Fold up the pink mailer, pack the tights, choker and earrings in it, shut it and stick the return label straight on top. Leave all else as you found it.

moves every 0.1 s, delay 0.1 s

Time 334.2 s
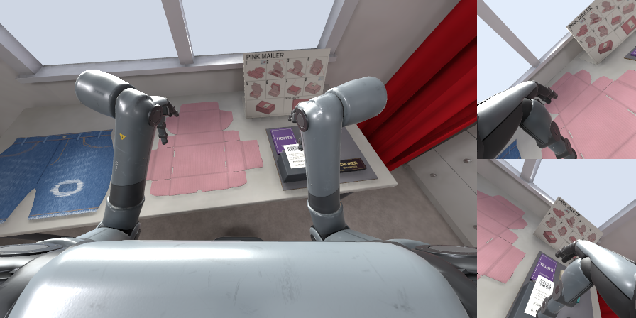C558 R544596334499600500500500600096t517487622i529606624m506607625r482607621e561619260 L441597341500600500500500400096t517513622i529394623m506393625r482393621e419615261

hold
R500497500 L500497500
R500490500e500491501 L500490500e500491501
R500483500e500483499 L500483500e500483499
R500481499e500479497 L500481499e500479497
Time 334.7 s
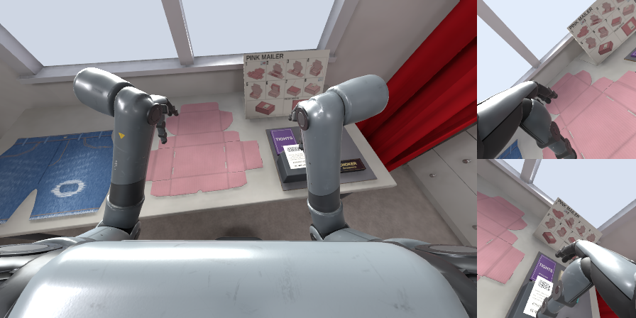C559 R544596334499600500500500600096t517487622i529606624m506607625r482607621e561620260 L441596341500600500500500400096t517513622i529394623m506393625r482393621e419616261

R500486499e500484497 L500486499e500484498
R500493500e500492499 L500493500e500492499
hold
hold
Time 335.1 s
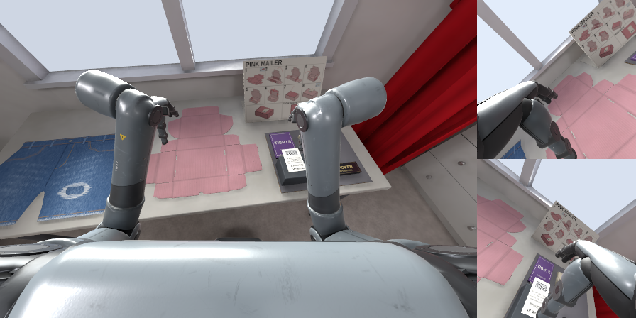C558 R544596334499600500500500600096t517487622i529606624m506607625r482607621e561619260 L441597341500600500500500400096t517513622i529394623m506393625r482393621e419615261

hold
hold
hold
B500500495
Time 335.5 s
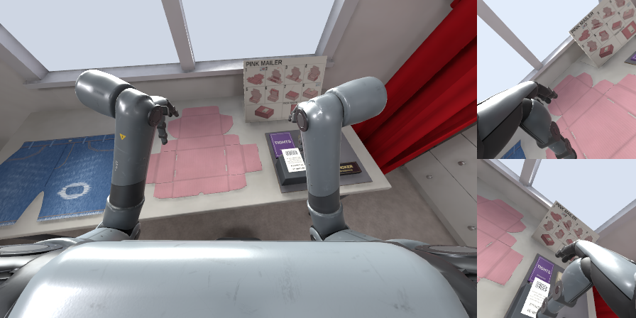C558 R544596334499600500500500600096t517487622i529606624m506607625r482607621e561619260 L441597341500600500500500400096t517513622i529394623m506393625r482393621e419615261

B500500485
B500500471
L502499500 B500500459
R502500499 B500500450
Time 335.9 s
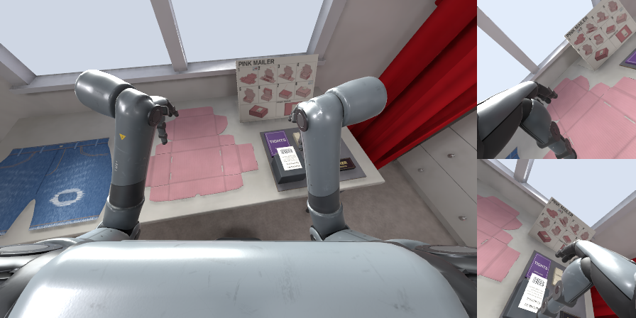C558 R544596334500600500500500600096t517487622i529606624m506607625r482607621e561619261 L441597341500600500500500400096t517513622i529394623m506393625r482393621e419615260

L502500500 B500500442
B500500435
L500500500 B500500429
R501500500 B500500425
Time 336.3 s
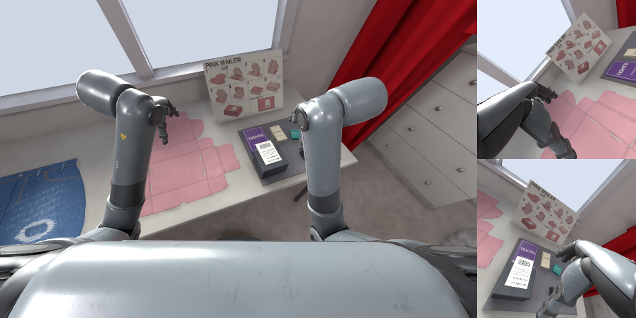C558 R544596334500600500500500600096t517487622i529606624m506607625r482607621e560619261 L442597342500600500500500400096t517513622i529394623m506393625r482393621e418615259

B500500423
B500500422
B500500424
B500500428
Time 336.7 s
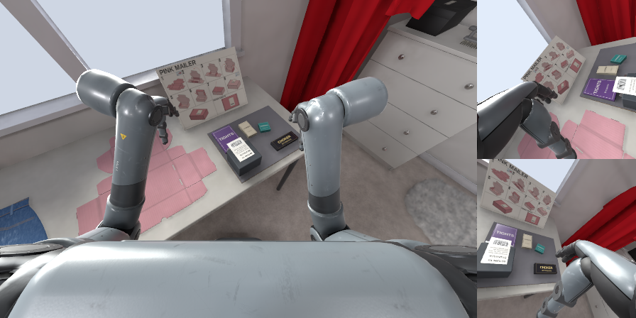C558 R545596334499600500500500600096t517487622i529606623m506607625r482607621e560619261 L442597342500600500500500400096t517513622i529394623m506393625r482393621e418615259

B500500434
B500500441
B500500451
B500500461
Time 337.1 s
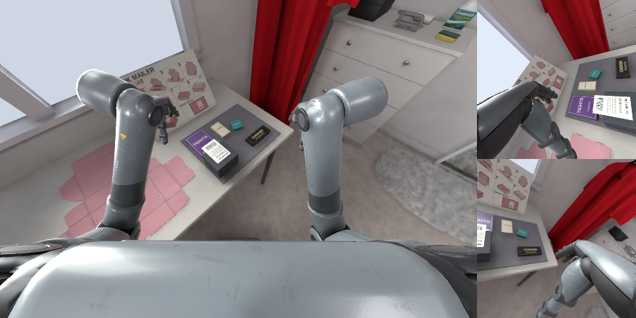C558 R545596334499600500500500600096t517487622i529606624m506607625r482607621e560619261 L442597342500600500500500400096t517513622i529394623m506393625r482393621e418615260

B500500471
B500500482
R498500500 L498500499 B499500494
B492500500
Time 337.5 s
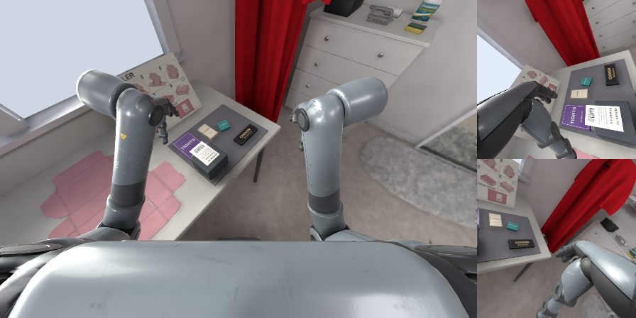C558 R544596334499600500500500600096t517487622i529606624m506607625r482607621e561619260 L442597342500600500500500400096t517513622i529394623m506393625r482393621e419615261

B479500501
B465500501
B454500500
B447500500
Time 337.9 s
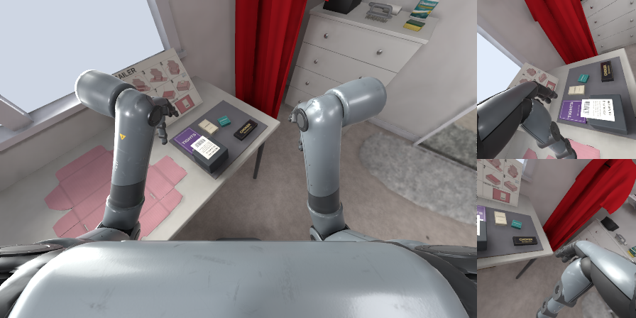C559 R544597334499600499500501600096t517487622i529606623m506607625r482607621e561619261 L441597341500600500500500400096t517513622i529394623m506393625r482393621e419615262

R500499499 B441500500
B440500500
B442500499
B447500499
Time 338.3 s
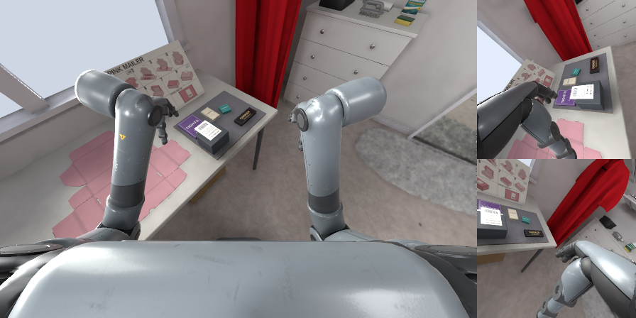C558 R544596334499600500500500600096t517487622i529606623m506607625r482607621e561619263 L441597341500600500500500400096t517513622i529394623m506393625r482393621e419615264

B456500499
B467500500
B481500500
B494500501
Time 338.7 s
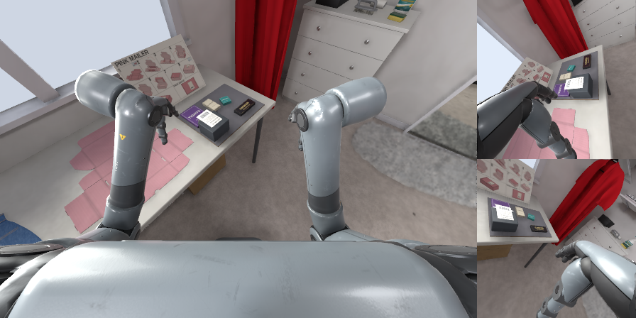C558 R544596335499600500500500600096t517487622i529606623m506607625r482607621e561619262 L441597342500600501500501400096t517513622i529394623m506393625r482393621e419615263

B501500507
B505500517
B507500529
R498499499 L498499499 B509500540
